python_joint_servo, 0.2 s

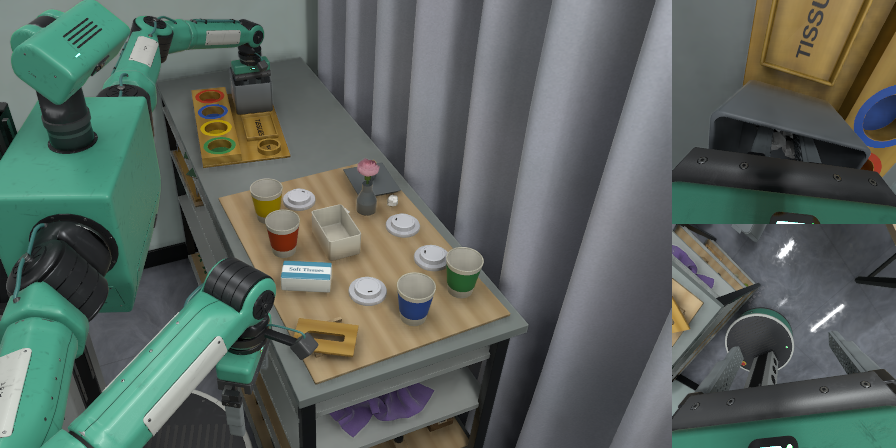R joints 120 85 -101 136 -74 102 -114, 356 -371 260, -1 0 -100, -23 -97 0, 110. L joints 87 95 -109 50 105 -73 -120, 277 928 49, -1 0 -100, -95 -30 0, 24. Torso joints 627. Base. Camera 450 -998 1080, 4 78 -63, 100 -4 1
right.servo_j([2.092, 1.485, -1.758, 2.373, -1.291, 1.773, -1.997])
right.gripper.move(0.110)
left.servo_j([1.511, 1.662, -1.906, 0.868, 1.833, -1.277, -2.101])
left.gripper.move(0.024)
torso.move(0.627)
base.move(0.000, 0.000, 0.000)

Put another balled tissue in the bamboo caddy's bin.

left.servo_j([1.512, 1.666, -1.903, 0.876, 1.828, -1.277, -2.095])
left.gripper.move(0.019)
